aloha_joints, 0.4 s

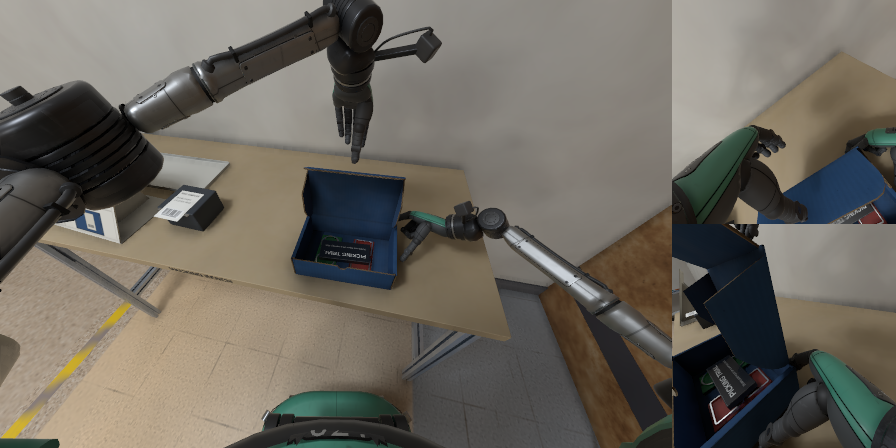R joints 28 50 -35 92 100 -47 0, 496 -152 842, -24 68 -69, 95 33 0, 92, tips 15 -7 125, 24 100 125, 7 100 126, -10 40 66, -22 39 59. L joints 98 11 -76 74 68 -88 50, 567 -42 1071, -19 4 -98, -97 17 19, 84, tips 15 3 124, 21 -95 125, 4 -97 125, -12 -95 121, -27 -95 107. Torso joints 263. Base. Head 0 42. Camera 129 1 1315, 67 1 -74, 1 -100 0
[1.715, 0.199, -1.324, 1.285, 1.180, -1.543, 0.875, 0.88, 0.015, 0.003, 0.124, 0.021, -0.095, 0.125, 0.004, -0.097, 0.125, -0.012, -0.095, 0.121, -0.027, -0.095, 0.107, 0.493, 0.879, -0.605, 1.612, 1.740, -0.826, 0.003, 0.96, 0.015, -0.007, 0.125, 0.024, 0.100, 0.125, 0.007, 0.100, 0.126, -0.010, 0.040, 0.066, -0.022, 0.039, 0.059, 0.263, 0.000, 0.000, 0.000, 0.007, 0.729]

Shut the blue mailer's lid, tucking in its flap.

[1.683, 0.208, -1.328, 1.313, 1.202, -1.575, 0.889, 0.73, 0.015, -0.005, 0.124, 0.021, -0.089, 0.126, 0.004, -0.088, 0.125, -0.012, -0.089, 0.121, -0.028, -0.090, 0.109, 0.493, 0.878, -0.605, 1.612, 1.741, -0.827, 0.002, 0.95, 0.015, -0.007, 0.125, 0.024, 0.100, 0.126, 0.006, 0.100, 0.125, -0.010, 0.040, 0.066, -0.022, 0.039, 0.060, 0.263, 0.000, 0.000, 0.000, 0.006, 0.729]
